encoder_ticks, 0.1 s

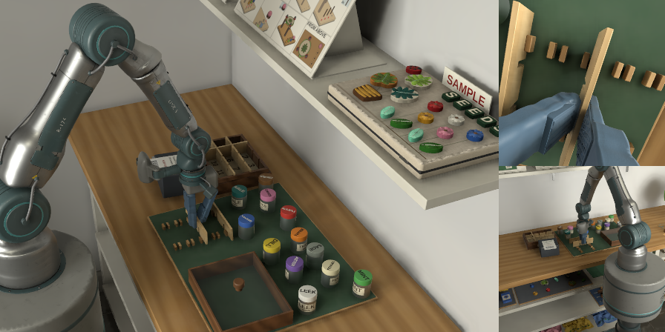R joints 26 31 123 -1 26 -77, 430 -199 44, 0 -1 -100, -79 61 -1, 4. Torso joints 180. Base. Camera -811 -1006 1201, 74 39 -56, 47 -88 1
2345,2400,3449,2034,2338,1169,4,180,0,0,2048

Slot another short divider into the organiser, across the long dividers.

2345,2351,3443,2035,2395,1168,0,180,0,0,2048
